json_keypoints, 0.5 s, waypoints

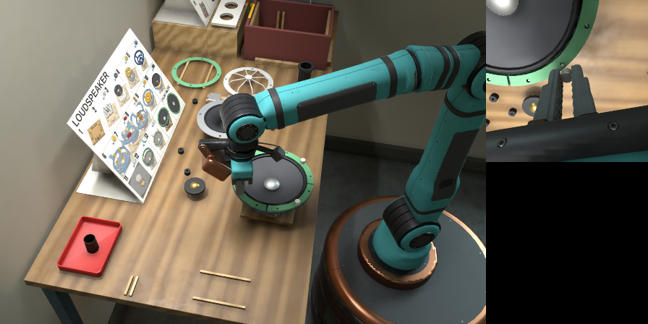R 571 228 952, 0 1 -100, -26 97 0, 12. Base. Camera 448 965 1848, 11 -67 -73, -98 -18 3
{"arm": {"points": [570.2, 227.7, 1072.4, 574.8, 213.0, 952.3, 566.6, 243.8, 952.5]}, "base": [0.0, 0.0, 0.000]}

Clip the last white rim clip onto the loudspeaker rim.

{"arm": {"points": [568.2, 223.5, 1059.8, 571.1, 214.1, 939.8, 566.0, 233.4, 939.8]}}
